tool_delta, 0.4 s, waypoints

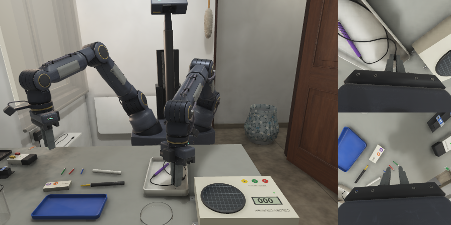R -424 326 686, 0 100 0, -76 0 65, 22. L 9 422 590, -5 99 -16, 67 -8 -74, 7. Camera 454, -1 31 95, 100 3 0

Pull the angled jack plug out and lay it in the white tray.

R500500500500500499500 L502501501500500500494
